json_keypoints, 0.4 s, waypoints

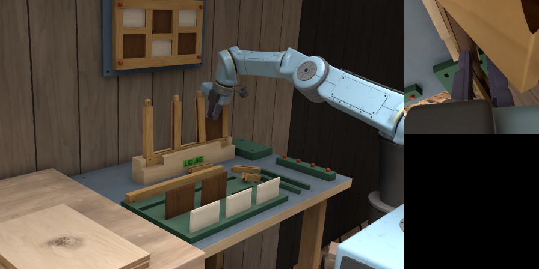R 833 -119 142, 31 0 -95, 95 1 31, 15. Base. Camera -202 987 511, 67 -68 -28, -70 -71 5
{"arm": {"points": [796.6, -119.8, 255.8, 816.8, -119.4, 136.2, 850.1, -119.2, 146.9]}, "base": [0.0, 0.0, 0.000]}

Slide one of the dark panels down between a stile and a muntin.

{"arm": {"points": [783.0, -119.8, 271.6, 803.5, -119.5, 152.1, 836.8, -119.3, 162.9]}, "base": [0.0, 0.2, 0.000]}
